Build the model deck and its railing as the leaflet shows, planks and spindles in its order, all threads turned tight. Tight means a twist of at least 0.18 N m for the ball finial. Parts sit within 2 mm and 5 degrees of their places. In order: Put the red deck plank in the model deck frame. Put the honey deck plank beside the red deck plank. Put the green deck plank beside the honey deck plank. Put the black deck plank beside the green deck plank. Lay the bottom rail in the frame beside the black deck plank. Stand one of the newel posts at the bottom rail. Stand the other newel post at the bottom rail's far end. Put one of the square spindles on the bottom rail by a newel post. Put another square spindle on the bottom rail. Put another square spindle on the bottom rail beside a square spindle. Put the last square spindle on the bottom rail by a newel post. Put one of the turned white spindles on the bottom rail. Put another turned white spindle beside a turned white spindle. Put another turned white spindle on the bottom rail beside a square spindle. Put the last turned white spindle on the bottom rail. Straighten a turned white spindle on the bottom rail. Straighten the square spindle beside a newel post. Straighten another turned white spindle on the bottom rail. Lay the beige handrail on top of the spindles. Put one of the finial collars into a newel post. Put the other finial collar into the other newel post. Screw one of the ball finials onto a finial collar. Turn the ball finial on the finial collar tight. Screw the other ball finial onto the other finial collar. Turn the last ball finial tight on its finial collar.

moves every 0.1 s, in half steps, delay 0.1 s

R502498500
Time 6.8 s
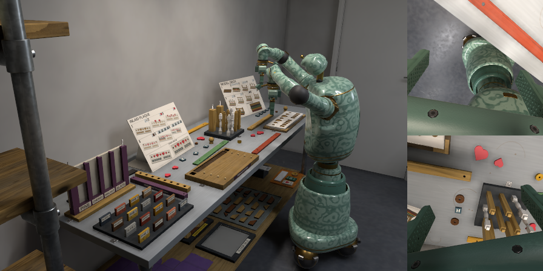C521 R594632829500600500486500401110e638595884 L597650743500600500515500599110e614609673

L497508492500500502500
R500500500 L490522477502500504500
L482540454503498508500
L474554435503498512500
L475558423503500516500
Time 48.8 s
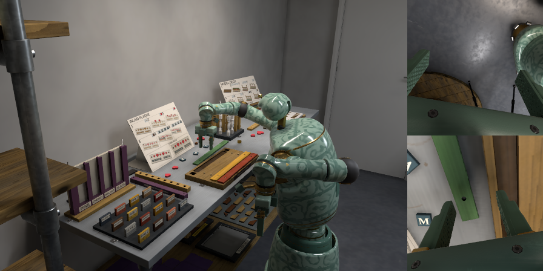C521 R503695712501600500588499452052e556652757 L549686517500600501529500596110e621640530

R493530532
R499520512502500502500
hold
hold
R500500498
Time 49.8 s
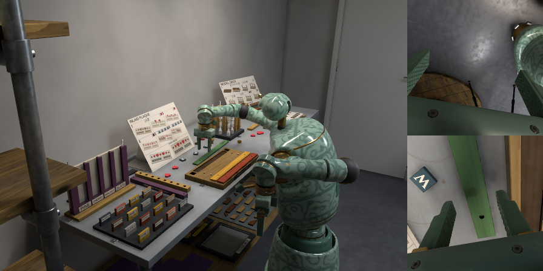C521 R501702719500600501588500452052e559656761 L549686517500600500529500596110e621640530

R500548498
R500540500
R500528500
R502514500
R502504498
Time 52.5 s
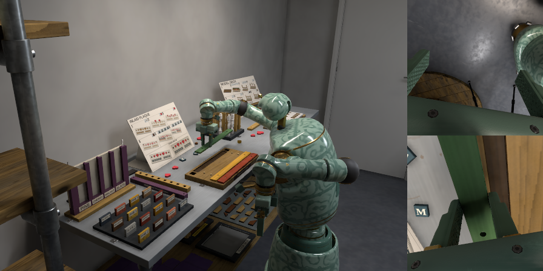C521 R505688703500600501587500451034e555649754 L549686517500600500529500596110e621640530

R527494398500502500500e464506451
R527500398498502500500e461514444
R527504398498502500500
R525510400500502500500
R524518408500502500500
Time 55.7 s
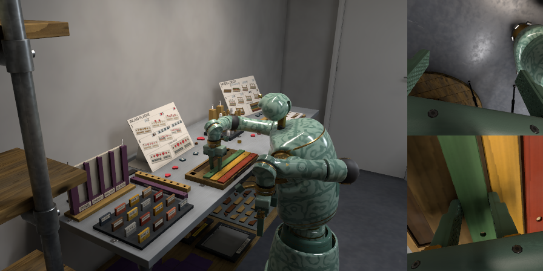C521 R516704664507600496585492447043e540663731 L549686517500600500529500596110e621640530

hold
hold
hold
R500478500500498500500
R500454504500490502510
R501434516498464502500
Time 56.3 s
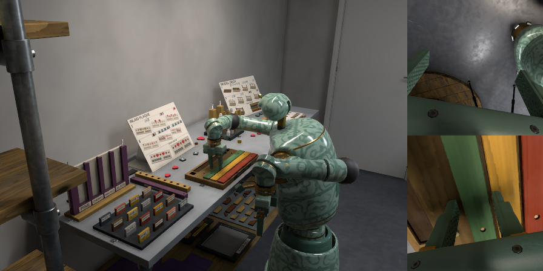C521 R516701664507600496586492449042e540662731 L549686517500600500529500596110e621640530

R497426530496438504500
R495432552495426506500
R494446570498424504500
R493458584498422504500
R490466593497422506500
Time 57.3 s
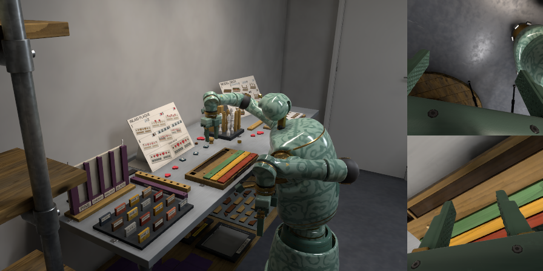C521 R511678704503600498571499571052e559639753 L549686517500600501529500596110e621640530

R491472600502428504500
R491470598502430504500
R490468591502432504500
R494474570502448502500
R496482546504464500500
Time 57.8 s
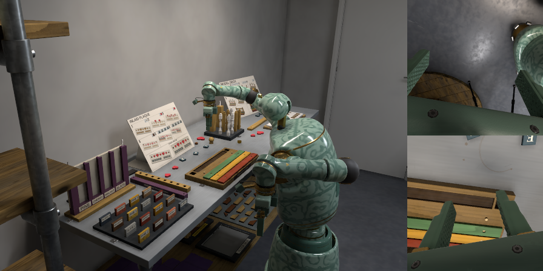C521 R508670730500600499514501599052e570633761 L549686517500600500529500596110e621640530

R498490522504482500500
hold
hold
R500498500500500500500
hold
hold
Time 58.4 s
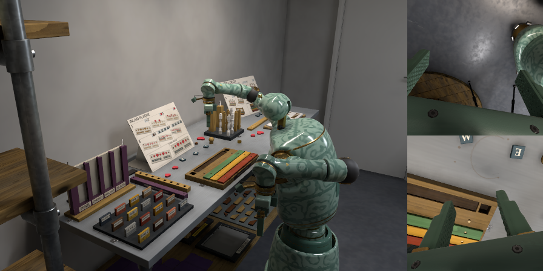C521 R507669735500600500502500600052e572631761 L549686517500600500529500596110e621640530

hold
B502502501
B504505503
B507509505
B511513507
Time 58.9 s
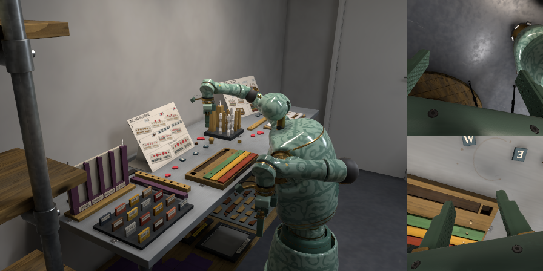C521 R505669733500600500501500600052e570631760 L548686516500600500528500596110e620640529

B513516510
B515519512
B518522513
B521524515
B522527517
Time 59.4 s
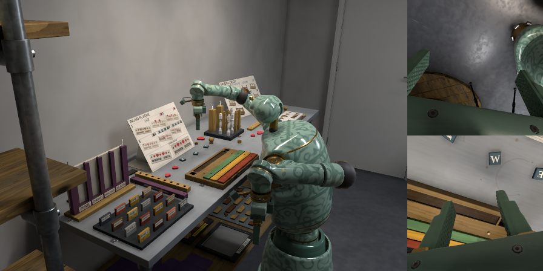C521 R490668720500600500497500600052e556631751 L543686504500600500524500597110e614640522

B524529518
R502498498 B525531519
B526532519
B526532519
B527533520
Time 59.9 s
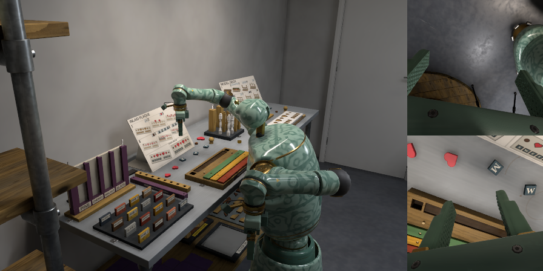C521 R467669697500600500490500599052e531631733 L535686486500600500517500599110e605640509

B527533520
B526532520
B525530519
B524529518
B522528517
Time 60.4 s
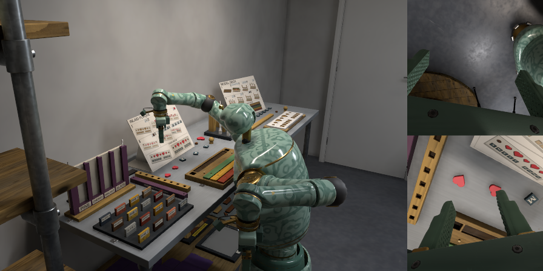C521 R445669672500600500483500598052e506631712 L528686466500600500510500600110e597640494

B521525515
B519522514
B516519512
B513517510
B511513508
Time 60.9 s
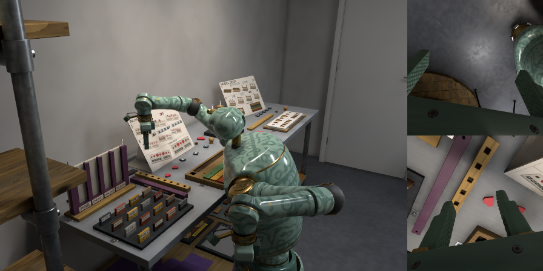C521 R430669652500600500477500597052e488631695 L524686452500600500504500600110e591640483

B508509506
B505506504
hold
hold
hold
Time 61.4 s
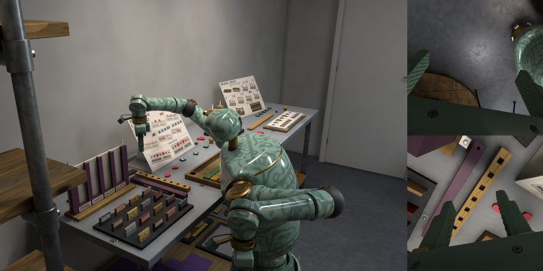C521 R426669646500600500476500597052e482631689 L523686447500600500503500600110e589640479

hold
hold
hold
R500502502500498500500
R489514513500490500500
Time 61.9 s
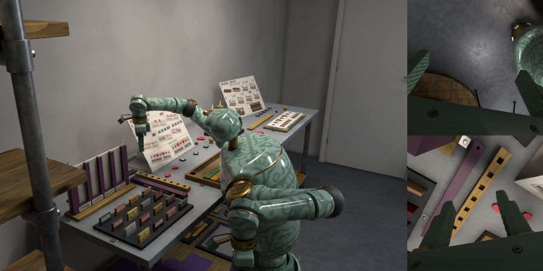C521 R426669647500600500476500597052e482631689 L523686447500600500503500600110e589640479

R474528526500480500500
R456544542500468500500
R441554555500458500500
R434556562500454500500
R434556562500452502500
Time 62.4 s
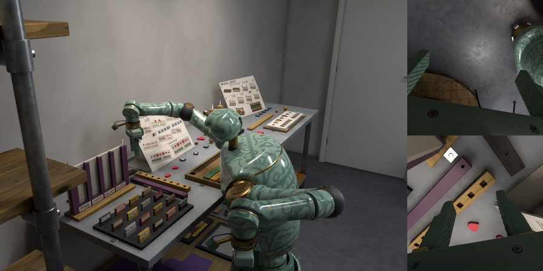C521 R415679657501600500450501586052e479636689 L523686447500600500503500600110e589640479

R445568553500450502500
R458578540502452502500
R476570524502464502500
R491550507500480502500
R500526502
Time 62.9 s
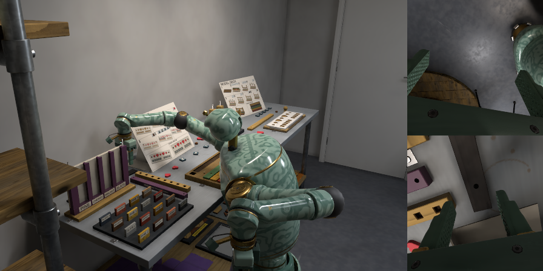C521 R403698667500600500420500560052e473646686 L523686447500600500503500600110e589640479

hold
hold
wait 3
R500500498
hold
hold
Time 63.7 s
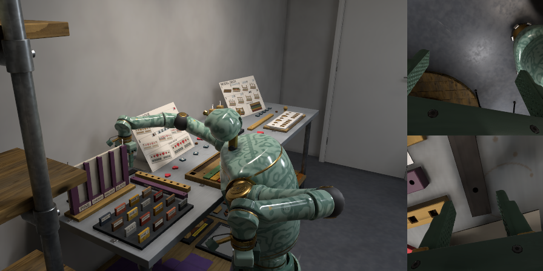C521 R403700667500600500419500559052e472648687 L523686447500600500503500600110e589640479

hold
R502512498
R500528498500498500500
R500542500
R500546500
R500540500
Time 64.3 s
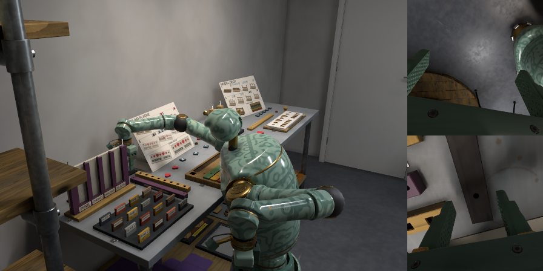C521 R402704667500600500419500558052e472651688 L523686447500600500503500600110e589640479

R500526498
R502512500
hold
hold
hold
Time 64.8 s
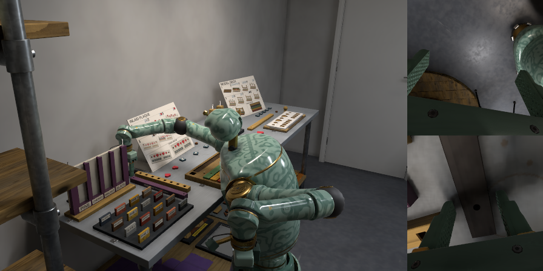C521 R403712667500600500419500558052e472654689 L523686447500600500503500600110e589640479

R500498500502500500472
hold
R500498498500500500500
hold
R502488500
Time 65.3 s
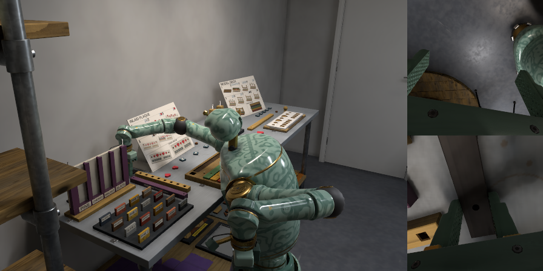C521 R402712667500600500419500558034e472654688 L523686447500600500503500600110e589640479

R502468500
R500456500
R500452500
R502464500
R500482500
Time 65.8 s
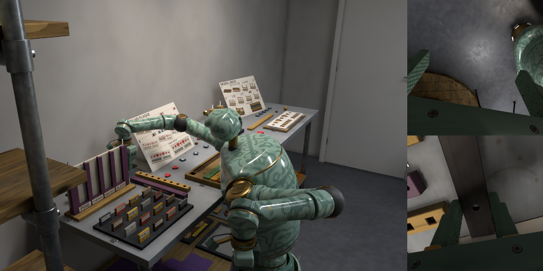C521 R402703667500600500419500558034e472650687 L523686447500600500503500600110e589640479

hold
hold
R502498500
hold
hold
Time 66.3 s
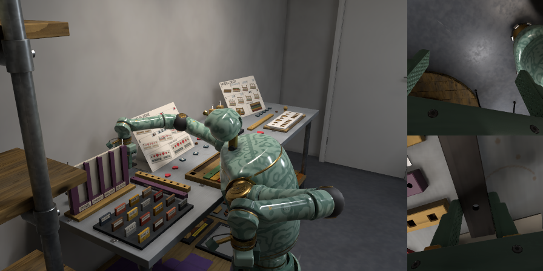C521 R403702667500600501419500558034e472649687 L523686447500600500503500600110e589640479

R500478498498500502500
R500452496496500504500
R503424494494498503500
R505406492492496503500
R507398493491496505500
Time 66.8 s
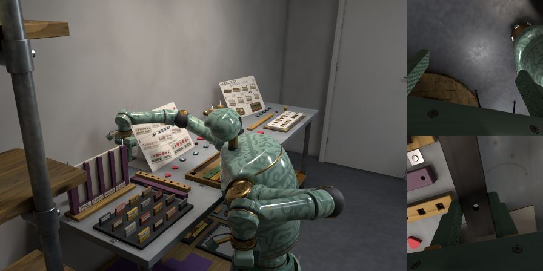C521 R403690666498600497418500557034e473644686 L523686447500600500503500600110e589640479

R511394493493496505500
R514394495494496503500
R516396497492494503500
R524398500492490503500
R534400503494486503500
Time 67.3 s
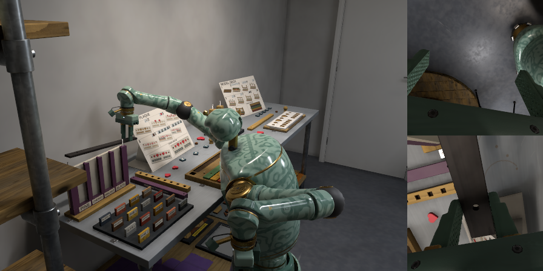C521 R406662665495599489415501553034e477631681 L523686447500600500503500600110e589640479

R551412509496480502500
R569434516498476498500
R584474528500470496500
R591514532503466494500
R584552530505468494500
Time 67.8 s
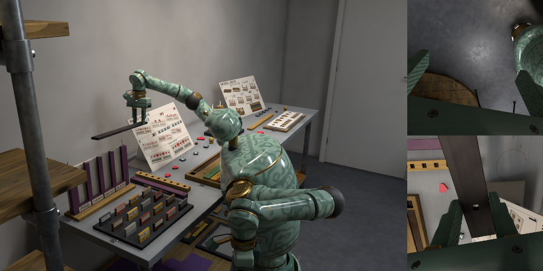C521 R424646669497599487405501531034e488621686 L523686447500600500503500600110e589640479

R568576522507470495500
R549592512508474497500e528560567
R534600507508480499500e515566556
R522602506508484501500
R514594501508486503500
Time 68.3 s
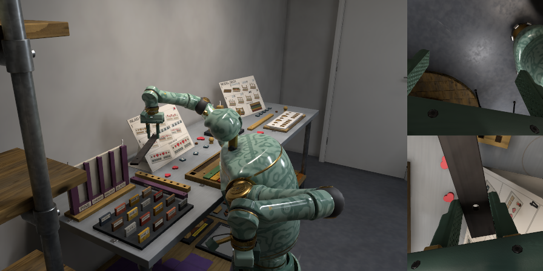C521 R438669674501600496400502508034e499633706 L523686447500600500503500600110e589640479

R508574497506490503500
R502550498504494502500
R502524500
R502506498
hold
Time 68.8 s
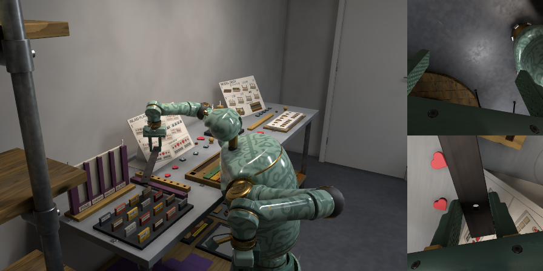C521 R439683674500600500400500501034e500641711 L523686447500600500503500600110e589640479

hold
hold
R500500500 L502496500
Re500496500 L502492500e502490500
Re502492500 L502486500e504480498
R502500500e502488500 L502480500e504470498
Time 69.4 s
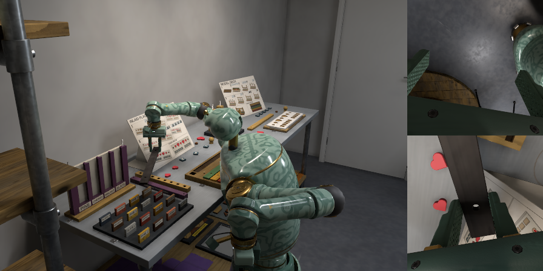C521 R439683674500600500400500501034e500641711 L523685447500600500503500600110e589639479

Re504486498 L502476500e504464500
Re504482498 L502472500e504456500
Re504480498 L502468498500500502500e504448500
Re504478498 L502464498e504442500
Re504476496 L502462500e502438500
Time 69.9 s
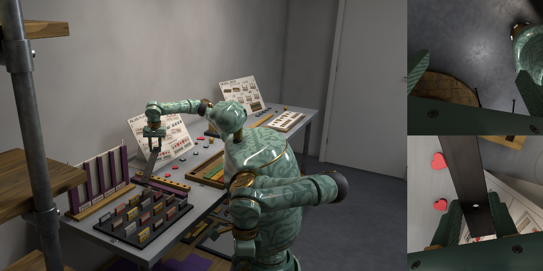C521 R439684674500600500400500501034e501636711 L524677447499600500503500600110e590628479

Re504476496 L500458500e500436500
Re504476496 L500456500e500434502
R502500500e504476496 L500456500e500434502
Re504476496 L500456500e498434502
Re504474496 L500456500e498436502
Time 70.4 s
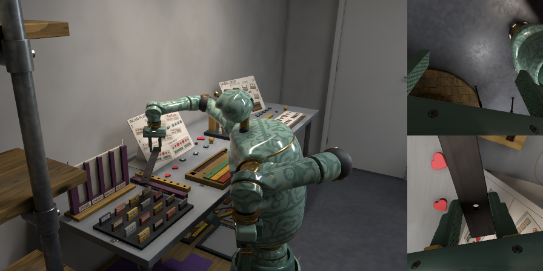C521 R439684674500600500400500502034e502629710 L524666447499600501503499600110e590610479

Re503474494 L500458500e498438500
Re503474494 L500460500e498438500
R502498500e503474494 L500462500e498440500
Re503476494 L500466500498500500500e498446498
Re503480494 L500468498e498454498
